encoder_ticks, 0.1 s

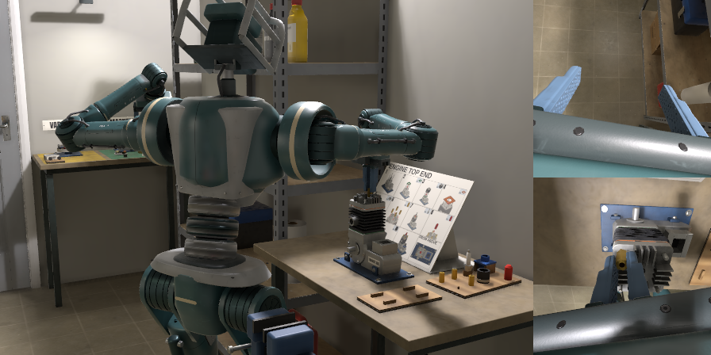R joints 85 32 -80 82 -96 96 66, 533 -163 237, 0 0 -100, -29 -96 0, 12. L joints 123 101 -87 126 -115 105 59, 339 530 422, 46 49 -74, 72 -69 0, 95. Torso joints 420. Base. Camera -1178 -864 612, 83 52 -18, 53 -85 -1
3012,2413,1138,2982,961,3143,2799,12,3444,3199,1059,3483,740,3241,2714,95,420,0,0,2048

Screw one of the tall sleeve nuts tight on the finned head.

3005,2411,1148,2982,954,3150,3117,9,3444,3199,1059,3483,741,3241,2714,95,420,0,0,2048
